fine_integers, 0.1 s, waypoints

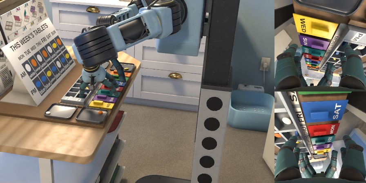R 316 18 842, -13 44 -89, -99 -1 14, 112, tips 18 -66 131, 19 66 131, -19 66 131, -19 -66 131. L 322 105 833, -5 -46 -89, 98 17 -14, 112, tips 18 66 131, 19 -65 131, -19 -66 131, -19 66 131. Base. Camera -84 1421 1492, 17 -88 -43, -98 -21 3
31564,1786,84242,-19975,20375,6118,11170,1849,-6633,13085,1857,6594,13097,-1857,6606,13128,-1857,-6600,13115,32195,10540,83349,17859,21873,-5699,11170,1848,6606,13119,1857,-6548,13092,-1857,-6606,13095,-1857,6610,13101,0,0,0

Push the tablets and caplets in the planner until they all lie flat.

31612,1790,83670,-19970,20371,6122,11170,1856,-6611,13094,1857,6568,13145,-1857,6602,13132,-1857,-6594,13120,32232,10502,84876,18042,21754,-5785,11170,1858,6482,13172,1857,-6578,13081,-1857,-6602,13083,-1857,6600,13086,67,-47,5
